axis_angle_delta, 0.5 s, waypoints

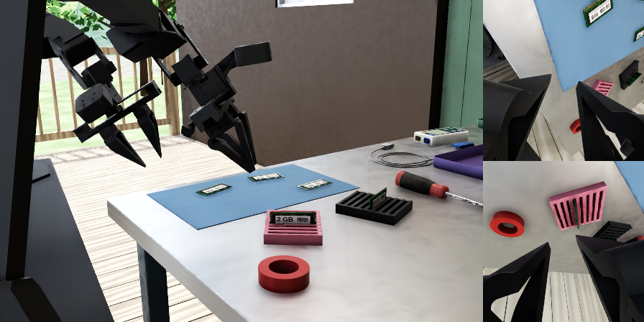R 401 -135 121, 48 -28 -83, 50 87 0, 31. L 299 45 99, 46 -19 -87, 80 -34 49, 30. Camera 101 -770 313, 40 88 -26, 91 -42 -2

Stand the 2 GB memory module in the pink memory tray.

done
